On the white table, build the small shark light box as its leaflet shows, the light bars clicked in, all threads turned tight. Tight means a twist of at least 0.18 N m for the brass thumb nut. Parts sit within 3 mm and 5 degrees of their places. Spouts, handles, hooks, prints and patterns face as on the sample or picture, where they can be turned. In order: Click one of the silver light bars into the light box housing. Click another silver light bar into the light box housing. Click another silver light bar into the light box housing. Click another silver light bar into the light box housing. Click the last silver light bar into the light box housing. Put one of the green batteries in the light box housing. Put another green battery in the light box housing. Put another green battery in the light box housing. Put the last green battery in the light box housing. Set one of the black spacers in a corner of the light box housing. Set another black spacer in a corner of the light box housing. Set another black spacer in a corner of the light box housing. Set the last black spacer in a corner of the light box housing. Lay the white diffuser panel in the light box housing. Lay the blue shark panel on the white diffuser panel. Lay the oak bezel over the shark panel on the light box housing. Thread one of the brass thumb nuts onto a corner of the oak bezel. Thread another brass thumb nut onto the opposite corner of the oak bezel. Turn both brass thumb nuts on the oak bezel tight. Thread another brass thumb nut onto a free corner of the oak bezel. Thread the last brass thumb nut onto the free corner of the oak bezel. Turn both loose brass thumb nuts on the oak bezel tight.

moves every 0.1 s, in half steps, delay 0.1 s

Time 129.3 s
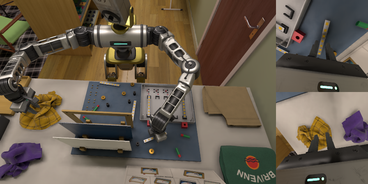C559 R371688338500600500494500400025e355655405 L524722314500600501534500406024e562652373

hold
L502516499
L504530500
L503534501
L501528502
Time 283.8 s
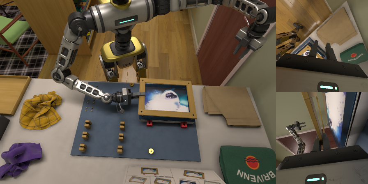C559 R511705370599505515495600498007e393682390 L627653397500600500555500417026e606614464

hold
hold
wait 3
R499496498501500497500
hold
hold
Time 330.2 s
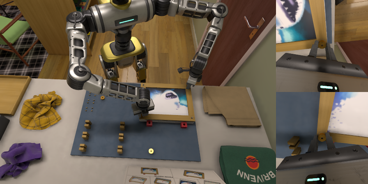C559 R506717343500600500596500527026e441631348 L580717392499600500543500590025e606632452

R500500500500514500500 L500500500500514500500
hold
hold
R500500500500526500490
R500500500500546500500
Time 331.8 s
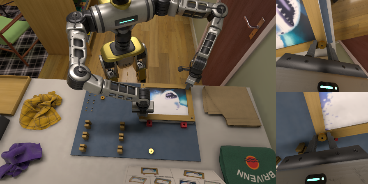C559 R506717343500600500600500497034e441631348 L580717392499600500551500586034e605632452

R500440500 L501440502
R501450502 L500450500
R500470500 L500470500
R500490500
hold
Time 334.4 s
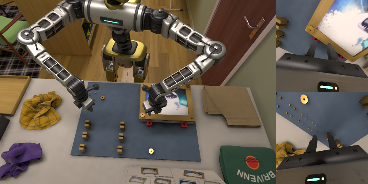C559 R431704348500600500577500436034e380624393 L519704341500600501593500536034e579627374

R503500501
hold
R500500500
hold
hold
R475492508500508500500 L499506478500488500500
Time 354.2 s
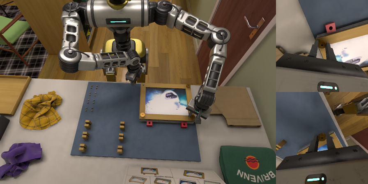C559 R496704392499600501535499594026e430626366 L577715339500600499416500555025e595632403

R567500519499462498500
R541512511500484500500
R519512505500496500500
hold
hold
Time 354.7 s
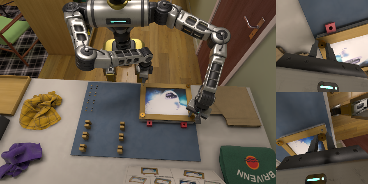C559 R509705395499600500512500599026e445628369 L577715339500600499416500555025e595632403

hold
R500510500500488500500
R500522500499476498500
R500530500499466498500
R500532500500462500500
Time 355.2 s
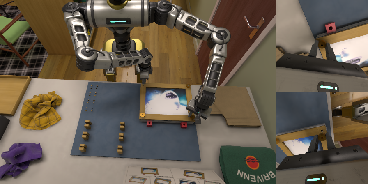C559 R509708395500600500501500600026e445629370 L577715339500600499416500555025e595632403

R500530500500466500500
R500522500500474500500
R500516500500486500500
R500514500
R500516500
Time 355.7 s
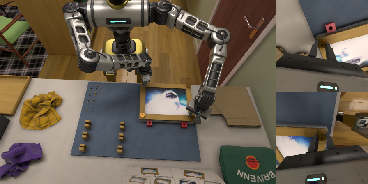C559 R509715395500600500477500597026e447632370 L577715339500600499416500555025e595632403

R500516500
hold
hold
R500500500
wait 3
R500502500500546500504 L502506503503548501504
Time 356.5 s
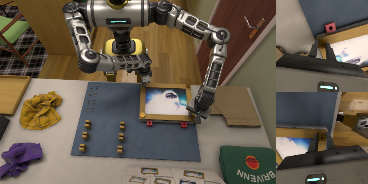C559 R508716396500600500477500597026e447633370 L577715339500600499416500555025e595632403

R500504500500594500500 L502506503503594501500
R502504499500612500500 L502506503502612499500
R502504499500614500500 L502506503502614499500
R501504497500614500500 L502506503502614499500
R501504497500614500500 L502506503502614499500
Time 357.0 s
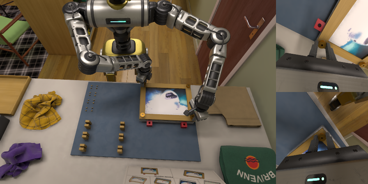C559 R509716396500600500566500575026e446637371 L577715339500600500496500600025e595633403

R501504497500614500500 L502506503502614499500e499496498
R501504497500616500500 L502506503502616499500
R501504497500616500500 L502506503502616499500
R498504497500614500500e488530503 L502506503502614499500
R498504497500614500500 L502506503502614499500
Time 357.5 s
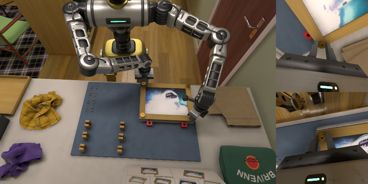C559 R509716396500600500598500480026e444642371 L577715339500600500585500553025e595633403

R498504497500614500500 L502506503502614499500e499496498
R498504497500616500500 L502506503500616500500
R498504497500616500500 L502506503500616500500
R496504498500614500500 L502504503502614499500
R496504498500614500500 L501504502502614499500
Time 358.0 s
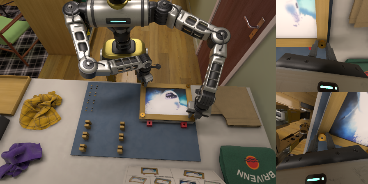C559 R509716396500600500532500405026e442649373 L577715339500600500588500453025e595632403

R496504498500616500500 L501504502502614499500
R496504498500616500500 L501504502500616500500
R497504499500614500500 L502504503500616500500e500496496
R497504499501614502500 L502504503500614500500
R497504499501614502500 L501504502500614500500
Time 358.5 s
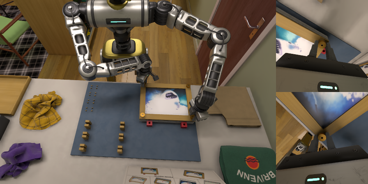C559 R509716395501600500442500418026e440655375 L577715339500600500514500401025e594632403

R497502499500614500500e490540522 L501504502500614500500
R497502499502614499500 L501504502500616500500
R498502501502616499500 L502504503500616500500
R498502501502616499500 L502504503500614500500
R498502501502614499500 L502504503500614500500
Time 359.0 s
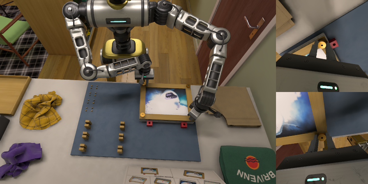C559 R509716395500600500402500520026e438666381 L577715339500600500415500447025e594632402

R498502501502614499500 L502504503500616500500
R500502500500606500500 L502504503500608500500
R500502500500566500500 L502504503500568500500
R500502500500524500500
hold
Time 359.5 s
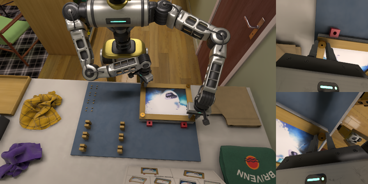C559 R509716395500600500439500579026e438673386 L577715339500600500401500515025e594632403

R500502500500494500510 L502504503502494499510
R500502500500454500509 L502504503502456499509e500494500
R500502500500410500500 L502504503500412500500
R500500500500390500500 L499498498500390500500
R500500500500388500500 L500500500500386500500
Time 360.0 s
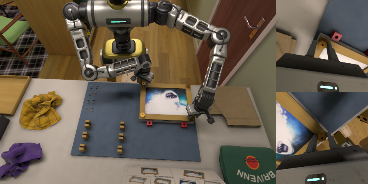C559 R509717395500600500411500546035e438670384 L577716339500600500404500473034e595632403

R502500499500388500500 L500500500500388500500
R502500499500386500500 L500500500500388500500
R500498500500386500500 L500500500500386500500e500494500
R500500500500388500500 L500500500500386500500
R501500502500388500500 L499500498499386498500
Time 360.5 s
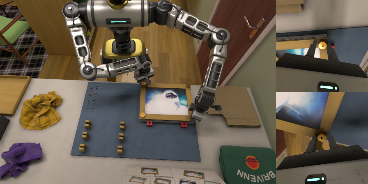C559 R509717395500600499416500446035e439660377 L577716339500600501475500403034e594632403

R500500500500386500500 L500502500499386498500
R500500500500386500500 L500500500500388500500
R500500500500388500500 L500500500500388500500
R500500500500388500500 L500500500500386500500e500496500
R500500500500386500500e505478493 L500500500500386500500
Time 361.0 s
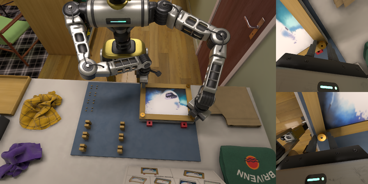C559 R509717395500600500504499400035e441651373 L577716339500600501571500430034e594633403

R500500500500386500500 L500498500500386500500
R500500500500386500500 L500500500500386500500
R500500500500388500500 L500500500499388498500
R500500500500388500500 L500500500499388498500e500496500
R500500500500386500500 L500500500500386500500
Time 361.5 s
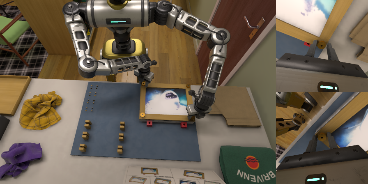C559 R509717395500600500588500453035e443644371 L577716339500600500596500527034e595633403

R500500500500386500500 L500500500500386500500
R500500500500386500500 L500502500500386500500
R500500500500388500500 L500500500500386500500
R500500500498388501500 L500500500500388500500e500498500
R500500500498386501500 L500500500500388500500
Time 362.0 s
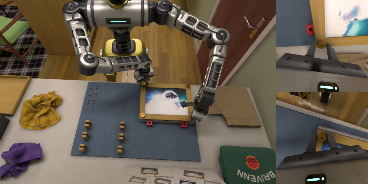C559 R508717395500600500579500562035e445637371 L577716339500600500515500599034e595633403

R500498500500386500500 L500500500500386500500
R500500500500388500500 L500500500502386499500
R500500500500386500500 L500500500500386500500e500498500
R500500500500394500500 L500500500500394500500
R500500500500434500500 L500500500500434500500
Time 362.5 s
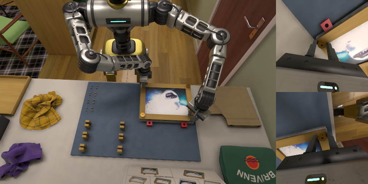C559 R509717395500600500488500599035e447633371 L577716339500600500423500563034e594633403

R500500500500476500500 L500500500500476500500
hold
hold
R500500500500546500487e495510499 L500500500500546500487
R500500500500592500500 L500500500500594500500e500498500
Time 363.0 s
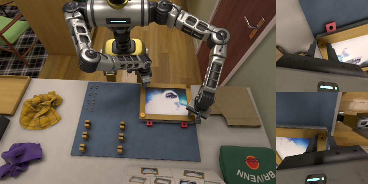C559 R509717395500600500480500598032e447632371 L577716339500600500418500558034e595633403

R500500500500612500500 L500500500500612500500
R500500500500614500500 L498500501500612500500
R499500498500614500494 L498500501500614500494
R499500498500614500500 L499500503500614500500
R499500498500614500500e489526502 L499500503500614500500e502494499
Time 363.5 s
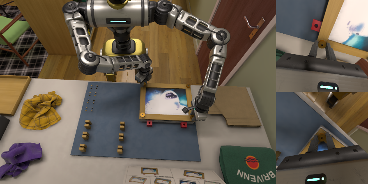C559 R509717396500600500580500560026e445637371 L577716339500600500517500598025e594633403

R499500498500614500500 L498500504500614500500
R499500498502614499500 L498500504500614500500
R499500498502614499500 L499500505503614501500
R499500498500614500500 L499500505503612501500
R499500498500614500500 L500500504503612501500
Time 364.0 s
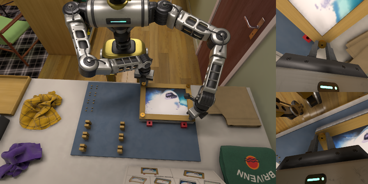C559 R509717396500600500595500470026e444642371 L577716338500600500590500544025e594633403

R499500498500614500500 L501500506502614499500
R499500498500614500500 L501500506502614499500e501494502
R497500499500614500500 L501500506502614499500
R497500499500612500500 L501500506502612499500
R497500499500612500500 L503500505502612499500
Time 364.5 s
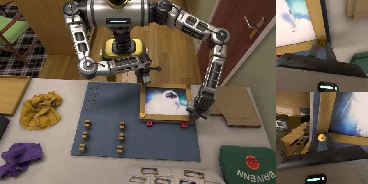C559 R509717396500600500512500401026e441650373 L576716338500600500577500436025e594632402

R497500499500614500500 L503500505502614499500
R497500499500614500500 L505500504502614499500
R497500499500614500500 L505500504502612499500e501494502
R497500499502614499500 L505500504502612499500
R497500499502614499500 L505500504500614500500
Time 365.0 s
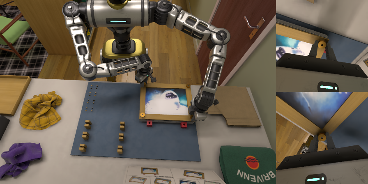C559 R509717395500600499426500432026e440656375 L576716339500600500493500400025e594632402

R497500499502612499500 L504498502500614500500
R498500501502612499500 L505498501500612500500
R498500501502614499500 L505498501500612500500
R498500501502614499500e496544528 L504498500499612498500e499494498
R498500501502614499500 L503498501499612498500
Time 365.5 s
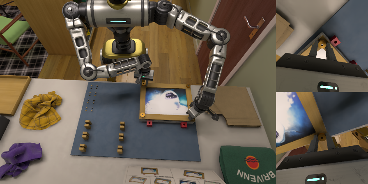C559 R509717395500600500405500530026e438665380 L576716339500600501410500456025e594633403

R500498500500606500500 L503498501500606500500
R500498500500566500500 L503498501500568500500
R500498500500524500500
L502498499500504500500
R500498500500492500510 L502498499500492500510
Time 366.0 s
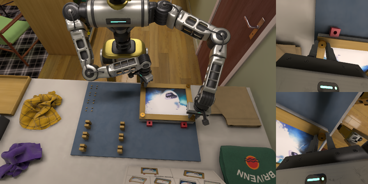C559 R509717396500600500439500579026e438672386 L577716339500600500401500516025e594632403

R500498500500454500509 L502498499500452500509
R500500500500412500500 L500500500500410500500
R500502500500390500500 L498502501500392500500
R500500500500386500500 L498500501500388500500e500496500
R500498500500386500500 L500500500500386500500
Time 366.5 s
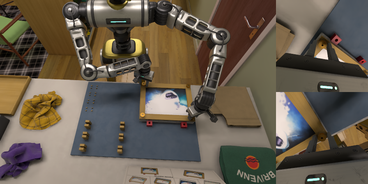C559 R509717395500600500404500527035e438667381 L577716339500600500412500453034e594633403

R500500500500388500500 L500500500500386500500
R500500500500388500500 L500500500500388500500
R500500500500386500500 L500498500500388500500
R498500501500386500500 L500500500500386500500e500496500
R498500501500388500500 L500500500500386500500
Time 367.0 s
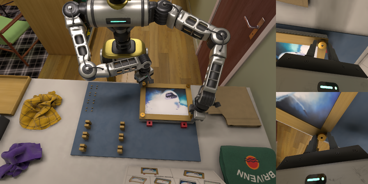C559 R509717395500600500429500430035e439657376 L577716339500600500496500400034e595633403

R500500500500388500500e507476489 L499500498500386500500
R502500499500386500500 L500500500502386499500
R501498502500386500500 L500500500502386499500e499496498
R500498500500388500500 L500500500499388498500
R500500500500388500500 L500500500499388498500
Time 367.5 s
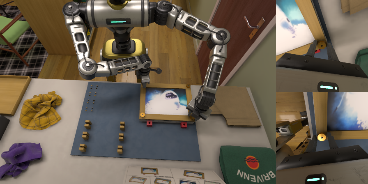C559 R509717396500600500525500403035e441649373 L577716339500600501585501447034e594632402

R500500500500386500500 L501500502500386500500
R500500500500386500500 L500500500500386500500
R500500500500386500500 L500500500500386500500
R500500500500388500500 L500500500500388500500e500496500
R500500500500388500500 L500500500500388500500
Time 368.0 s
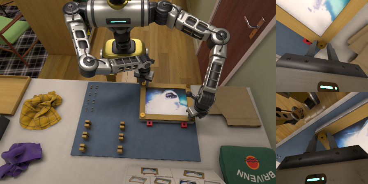C559 R509717396500600500599500483035e444641371 L577716339500600500583500556034e595633403

R500500500500386500500 L499500498500386500500
R500500500500386500500 L500500500502386499500
R500500500500386500500 L500500500502386499500
R500500500500388500500 L498500501499386498500
R500500500500388500500 L500500500499388498500e501496502
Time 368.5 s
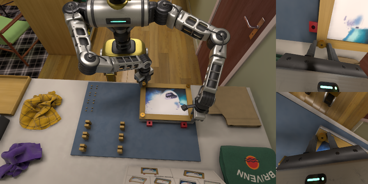C559 R509717395500600500564500577035e446636371 L577716339500600500493500600034e594633403

R500500500500386500500 L500500500500388500500
R500500500500386500500 L500500500500386500500
R500500500500394500500 L500500500500394500500
R500500500500434500500 L500500500500434500500
R500500500500476500500 L500500500500474500500
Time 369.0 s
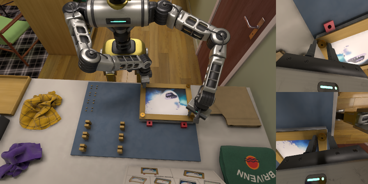C559 R509717396500600500478500598035e447632371 L577716339500600500417500556034e595633403

R500500500
hold
R500500500500508500487 L500500500500508500487
R500500500500544500500 L500500500500544500500e500496500
R500500500500582500500 L500500500500584500500
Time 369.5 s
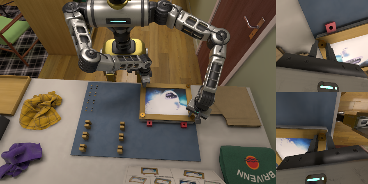C559 R509717396500600500482500598026e447632371 L577716339500600500419500559026e595633403

R500500500500602500500e493518500 L500500500500602500500
R500500500500606500494 L500500500500606500494
R499500498500606500500 L499500503500606500500e500494496
R499500498500606500500 L499500503500606500500
R499500498500606500500 L499500503501606502500
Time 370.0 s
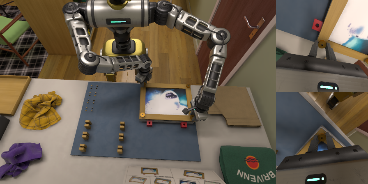C559 R509717396500600500569500573026e446636371 L577716339500600500499500600025e594632403

R499498498500606500500 L499500503501606502500
R499498498500606500500 L499500503500606500500
R499498498500606500500 L500500504500606500500
R499498498500606500500 L500500504500606500500
R499498498500606500500 L500500504502606499500
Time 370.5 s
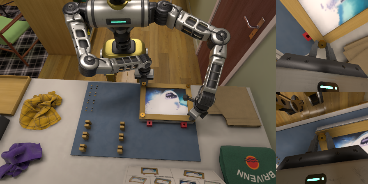C559 R509717396500600500599500484026e444641371 L577716338500600500583500556025e594633403

R499498498500606500500 L500500504502606499500e500494500
R499498498500606500500 L500500504502606499500
R499498498502606499500 L501500506502606499500
R497498499502606499500e487528505 L501500506502606499500
R497498499500606500500 L503500505502606499500
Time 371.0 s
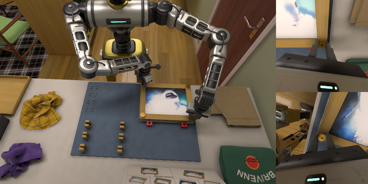C559 R509717396501600500542500409026e442646372 L577716338500600500593500463025e594632402

R497498499501602502500 L503498505502600499500
R497498499501578502500 L503498505502576499500
R497498499500552500500 L503498505502550499500
R497498499500538500500 L505498504502538499500
R497498499501534502500 L505498504502536499500
